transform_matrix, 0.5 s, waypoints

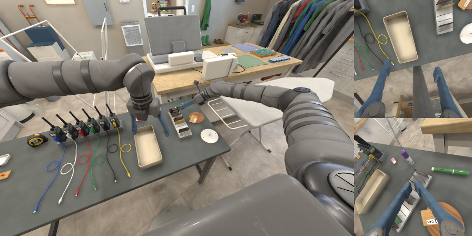R 656 -264 104, 36 66 -65, 66 -68 -33, 8. L 415 -22 232, 0 0 -100, -39 -92 0, 124. Camera 96 -27 628, 65 -23 -72, -33 -94 0
right matrix: 0.660 0.657 0.363 0.656 0.311 -0.680 0.665 -0.264 0.684 -0.326 -0.653 0.104; gripper: 0.008
left matrix: 0.922 -0.386 0.000 0.415 -0.386 -0.922 0.000 -0.022 0.000 0.000 -1.000 0.232; gripper: 0.124

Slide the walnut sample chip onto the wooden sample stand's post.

right matrix: 0.329 0.937 0.116 0.694 0.811 -0.343 0.474 -0.245 0.484 -0.062 -0.873 0.099; gripper: 0.009
left matrix: 0.922 -0.386 -0.001 0.415 -0.386 -0.922 -0.001 -0.022 0.000 0.001 -1.000 0.232
